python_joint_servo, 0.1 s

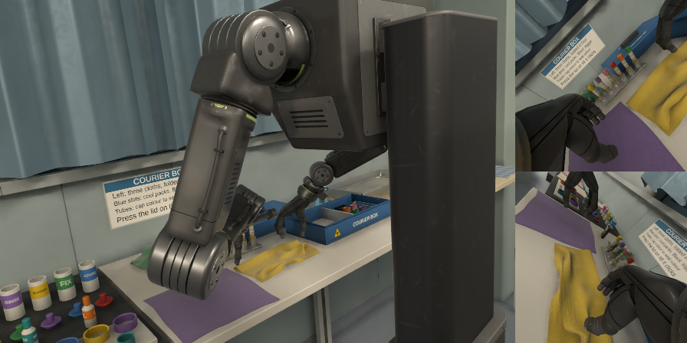R joints 30 56 -70 100 54 -27 -4, 427 -193 68, 1 2 -100, 66 75 2, 45, tips 12 11 104, 18 69 105, 3 69 105, -11 69 102, -23 71 92. L joints 5 25 -53 113 -17 -66 56, 402 52 93, 14 -2 -99, -98 13 -14, 43, tips 12 -11 105, 18 -67 105, 3 -67 105, -10 -68 102, -24 -69 92. Torso joints 882. Base. Camera -352 564 473, 76 -63 -19, -65 -75 -10
right.servo_j([0.524, 0.979, -1.227, 1.751, 0.943, -0.475, -0.061])
right.gripper.move(0.045)
right.move_thumb(0.012, 0.011, 0.104)
right.move_index(0.018, 0.069, 0.105)
right.move_middle(0.003, 0.069, 0.105)
right.move_ring(-0.011, 0.069, 0.102)
right.move_little(-0.023, 0.071, 0.092)
left.servo_j([0.092, 0.442, -0.932, 1.966, -0.295, -1.155, 0.974])
left.gripper.move(0.043)
left.move_thumb(0.012, -0.011, 0.105)
left.move_index(0.018, -0.067, 0.105)
left.move_middle(0.003, -0.067, 0.105)
left.move_ring(-0.010, -0.068, 0.102)
left.move_little(-0.024, -0.069, 0.092)
torso.move(0.882)
base.move(0.000, 0.000, 0.000)

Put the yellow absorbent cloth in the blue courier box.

right.servo_j([0.654, 0.932, -1.356, 1.669, 1.256, -0.471, -0.441])
right.gripper.move(0.047)
right.move_thumb(0.012, 0.010, 0.104)
right.move_middle(0.003, 0.070, 0.105)
right.move_ring(-0.011, 0.070, 0.102)
left.servo_j([0.079, 0.511, -0.892, 2.013, -0.254, -1.147, 0.975])
left.gripper.move(0.045)
left.move_thumb(0.012, -0.010, 0.105)
left.move_index(0.018, -0.068, 0.105)
left.move_ring(-0.010, -0.069, 0.102)
left.move_little(-0.024, -0.070, 0.092)
